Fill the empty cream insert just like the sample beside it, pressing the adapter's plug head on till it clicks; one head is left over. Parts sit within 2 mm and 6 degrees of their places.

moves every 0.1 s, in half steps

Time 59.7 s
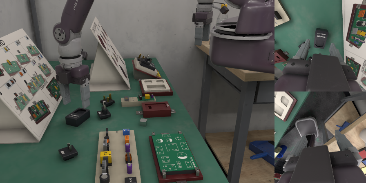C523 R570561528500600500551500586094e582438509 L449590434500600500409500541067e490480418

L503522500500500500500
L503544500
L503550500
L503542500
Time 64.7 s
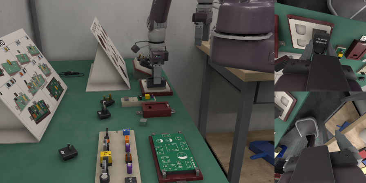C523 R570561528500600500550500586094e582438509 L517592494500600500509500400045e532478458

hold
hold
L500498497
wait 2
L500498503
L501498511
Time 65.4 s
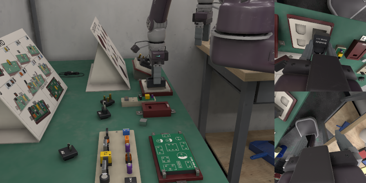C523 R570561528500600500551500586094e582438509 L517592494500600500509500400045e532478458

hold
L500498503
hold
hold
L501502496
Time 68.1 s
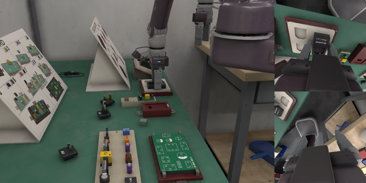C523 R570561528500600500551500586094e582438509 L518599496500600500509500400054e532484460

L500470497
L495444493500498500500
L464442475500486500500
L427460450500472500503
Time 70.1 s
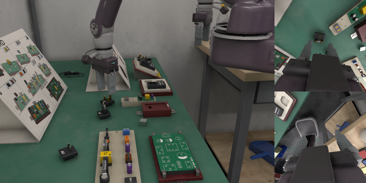C523 R570561528500600500550500586094e582438509 L470593465500600500571500430051e503480438

L501556508
L500554503
L501538498
L501518498
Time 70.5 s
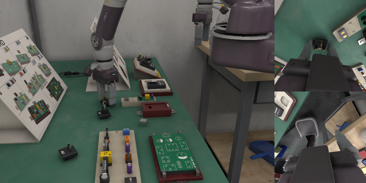C523 R570561528500600500550500586094e582438509 L469602466501600500571499430051e501489439

hold
L501498498
L501498498502500501460
L501498498502500501460
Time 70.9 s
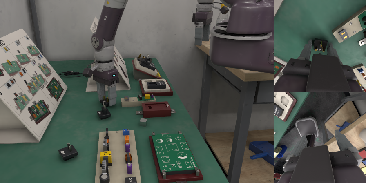C523 R570561528500600500551500586094e582438509 L469603466500600500571500430051e501490440

L501498498500500500460
hold
hold
L501498498500500500460
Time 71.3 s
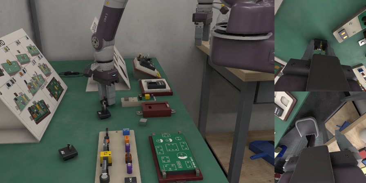C523 R570561528500600500551500586094e582438509 L470603466500600500571500430039e501490440

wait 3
L500498497
hold
hold
L501498498
L503482500500498500500
L503452500500490500500
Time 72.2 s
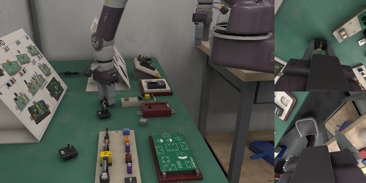C523 R570561528500600500551500586094e582438509 L470602466500600500572500430039e501489439

L514434514500470500500
L536436535498440499500
L551450551498420499500
L555466556498412499500
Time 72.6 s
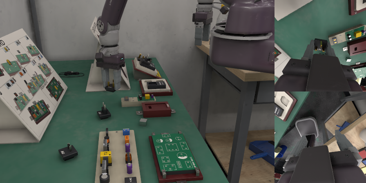C523 R570561528500600500551500586094e582438509 L476589473500600500592500462039e507478442

L553480558500410500500
L553490555500410500500
L550494552500412500500
L547496550500412500500
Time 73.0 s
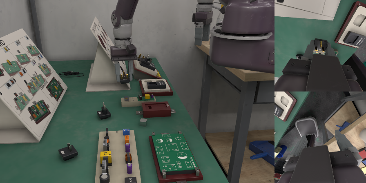C523 R570561528500600500550500586094e582438509 L487587485500600500596500526039e515477449

L547498550500412500500
L550498549500412500500
L551500551500412500500
L550498555502412501500
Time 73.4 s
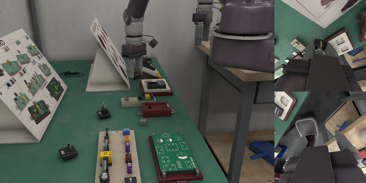C523 R570561528500600500551500586094e582438509 L497587496500600499561501579039e522480455

L555504556502412501500
L558508562502412501500
L552520554502424501500
L536534535503446500500
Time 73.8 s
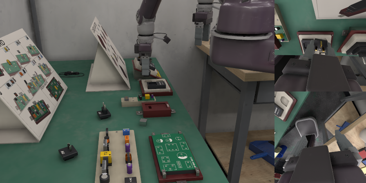C523 R570561528500600500551500586094e582438509 L507588508500600499509501600039e529487461

L518534515503472500500
L507518504501488498500
hold
hold
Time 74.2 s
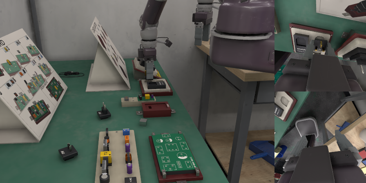C523 R570561528500600500550500586094e582438509 L511594511501600500490500600039e530491463

L500498497
L500502497
L498508496
L497510495502498501500
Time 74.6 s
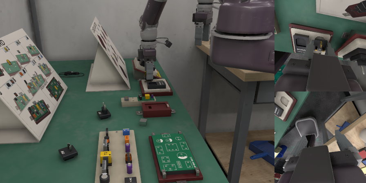C523 R570561528500600500551500586094e582438509 L511595511501600500491500600039e530492463

L497510495
L498506496
L498504496
L498504496
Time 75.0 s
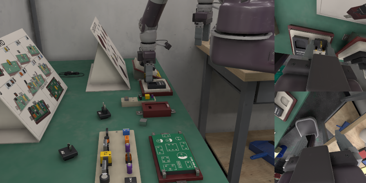C523 R570561528500600500551500586094e582438509 L510597511500600500490500599039e530494463

L498506496
L500506497
L501508498
L501506498
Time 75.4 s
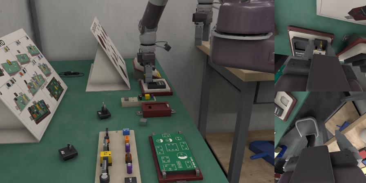C523 R570561528500600500551500586094e582438509 L510598511500600500490500599039e530495463

hold
hold
L503500497498500499510
L503500497498500499509
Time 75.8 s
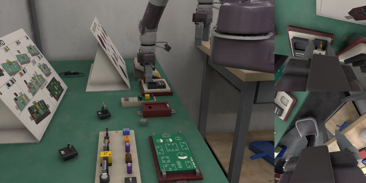C523 R570561528500600500551500586094e582438509 L510598511500600500490500599041e530495463

hold
hold
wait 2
L500498497
hold
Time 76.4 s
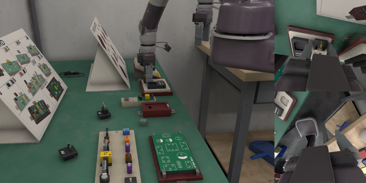C523 R570561528500600500551500586094e582438509 L510599511500600500490500599048e530496463

hold
hold
L501466498
L498438490500504500500
L479440451500522500500
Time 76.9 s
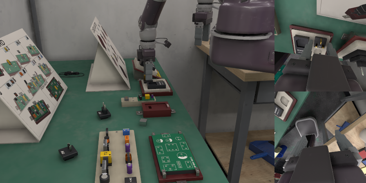C523 R570561528500600500550500586094e582438509 L509593510500600500491500600048e530490462

L457462404500544500500
L445482379500560500500
L442492370498568499503
L443496372498574499500
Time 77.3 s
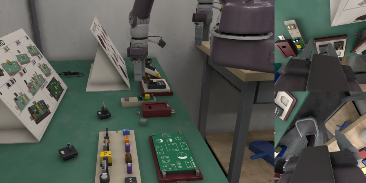C523 R570561528500600500550500586094e582438509 L499588488500600501530499595048e521476452

L443498369498580499505
L443498369500584500500
L443498369500588500500
L443498372497590500500
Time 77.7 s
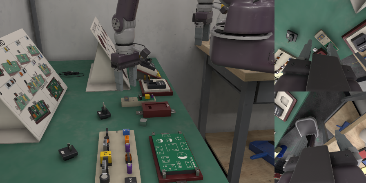C523 R570561528500600500551500586094e582438509 L487588461500600501579499561053e511469438

L443500372497590500504
L445500373499590502500
L443500372500592500500
L443498372499588502500
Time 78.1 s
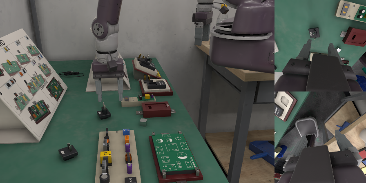C523 R570561528500600500551500586094e582438509 L475588435501600501600499500057e500468421

L442498370499586502503
L442500370499584502500
L442500373499578502500
L442500373499570502500
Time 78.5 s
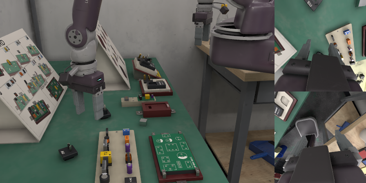C523 R570561528500600500551500586094e582438509 L462588408500600501582500443060e493469402

L447502380499562502500
L457510402499548502500
L470516430499532502500
L485512464499516502500
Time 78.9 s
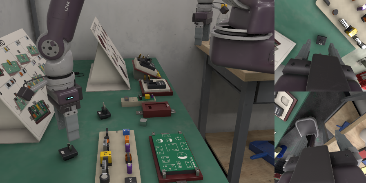C523 R570561528500600500551500586094e582438509 L453590388501600501557500418060e489473389

L496502486
hold
hold
hold
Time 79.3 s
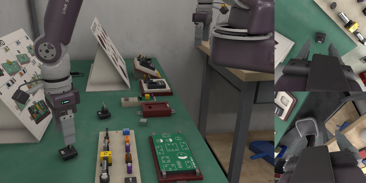C523 R570561528500600500550500586094e582438509 L452590386500600500555500417060e489474388

hold
hold
L502498501
hold
hold
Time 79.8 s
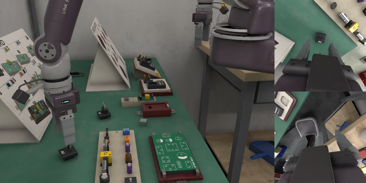C523 R570561528500600500550500586094e582438509 L452590386500600500555500417060e489474388

hold
L503528500500500500491
L504554501
L504560501500498500500
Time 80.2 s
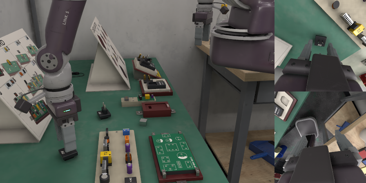C523 R570561528500600500551500586094e582438509 L453596386500600500555500417051e487479388

L504550501
L503528500
hold
L503498500
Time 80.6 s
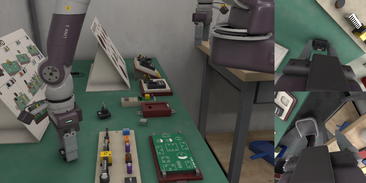C523 R570561528500600501551500586094e582438509 L453603386500600500556500417051e486485388

L503498500500500500460
L502498501500500500460
L500498500500500500461
hold
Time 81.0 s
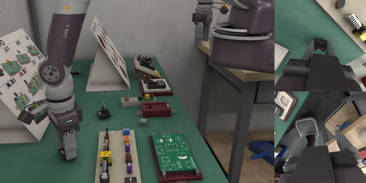C523 R570561528500600500551500586094e582438509 L453603386500600500556500417039e486485388

hold
L503498500
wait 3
L503468503500498500500
L507438511500490500500
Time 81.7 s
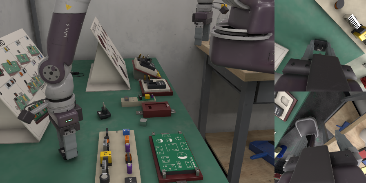C523 R570561528500600501551500586094e582438509 L453601387500600500556500417039e486483388

L527428543500474500500
L548434579500458500500
L563454605500446497500
L568474615500438497500
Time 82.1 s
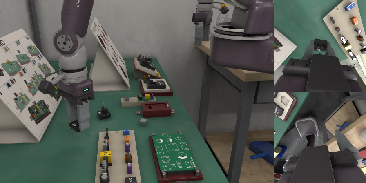C523 R570561528500600501551500586094e582438509 L461588401499600500577500436039e492469398

L569490617501432498500
L570496619501426498500
L570496619501422498500
L570498619501420498500
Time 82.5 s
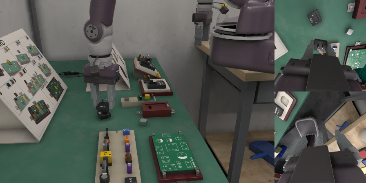C523 R570561528500600501551500586094e582438509 L475587426500600500599500483039e500466416

L570498619501420498500
L570500619500418500500
L570500619502416501500
L570498619503414500500
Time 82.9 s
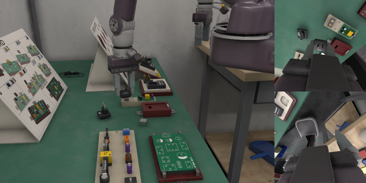C523 R570561528500600501551500586094e582438509 L489587452499600499591501542039e510466434

L569498617503418500500
L569500617501420498500
L569500620501422498500
L569500617503426500500
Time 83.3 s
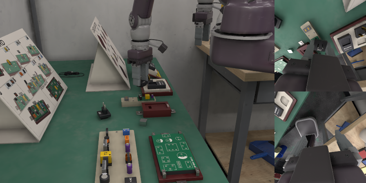C523 R570561528500600500551500586094e582438509 L503587477499600499552501585039e522470448

L570500619503428500500
L570500619503434500500
L567504616503442500500
L564512608503448500500
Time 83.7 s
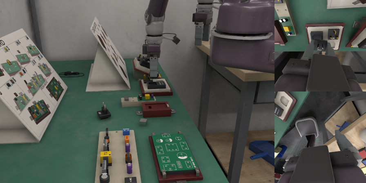C523 R570561528500600501551500586094e582438509 L517587502500600499507501600039e534478459

L543528573503466500500
L520540532503484500500
L508530509503492500500
hold
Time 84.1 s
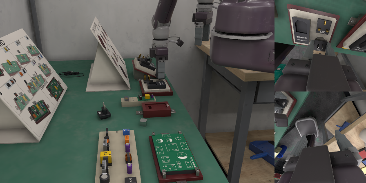C523 R570561528500600500551500586094e582438509 L523594512500600500490500599039e537489464

L501500498
hold
hold
L500504497
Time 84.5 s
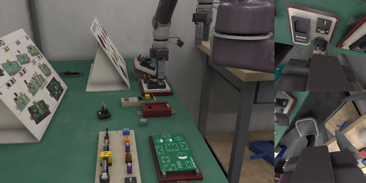C523 R570561528500600500551500586094e582438509 L523594513500600500489500599039e538489464

L501508496500502500500
L501510496
L500508497
L497506497
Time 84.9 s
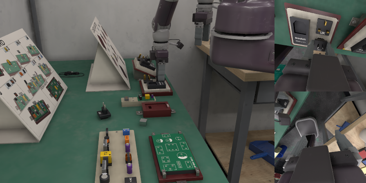C523 R570561528500600500551500586094e582438509 L523596512500600500490500600039e537491465

L497504497
L498504496
L498504496
L500508497
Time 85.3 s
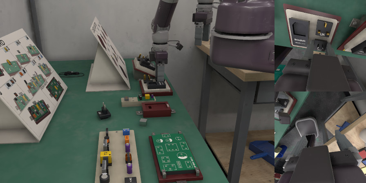C523 R570561528500600500551500586094e582438509 L522597512500600500490500600039e537492465

L501508498
L501504498
hold
L503502497
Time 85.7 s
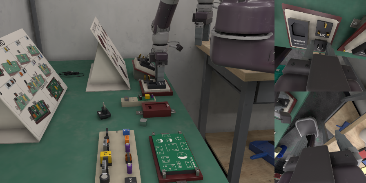C523 R570561528500600500551500586094e582438509 L522599512499600500490500599039e537493465

hold
L503502497498500499510
L503502497498500499509
L500498497
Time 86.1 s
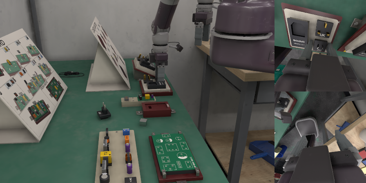C523 R570561528500600500551500586094e582438509 L523599512500600499490500599048e537494465

hold
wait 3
L501498498
hold
hold
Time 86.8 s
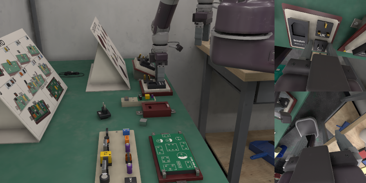C523 R570561528500600500551500586094e582438509 L523599512500600499490501599048e537493465

hold
hold
L501498496
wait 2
L500496497
hold
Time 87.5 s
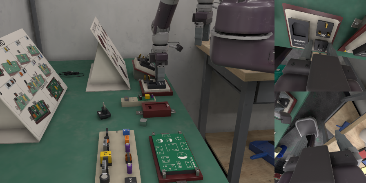C523 R570561528500600500551500586094e582438509 L523599512500600499490501599048e537493465

hold
L500466497
L495438491500508500500
L472440458500538500500
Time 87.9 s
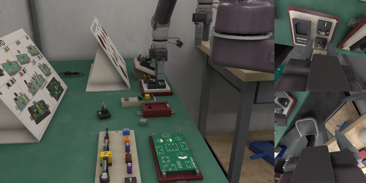C523 R570561528500600500551500586094e582438509 L522594512500600500491500600048e537487464

L446464421500568500500
L434482408498586499500
L437492413498590499504
L441496417498592499500
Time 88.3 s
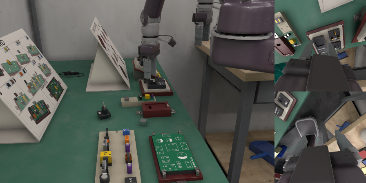C523 R570561528500600500550500586094e582438509 L510588495500600500546500589052e528476456

L446498421500594500500
L448498425500594500500
L449498426499592502504
L449498426497592500500
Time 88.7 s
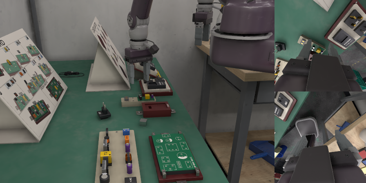C523 R570561528499600500551500586094e582438509 L500588481500600501588500547056e520472448

L451500428498592499500
L448498428500592500500
L448498428500592500504
L448498425500592500500
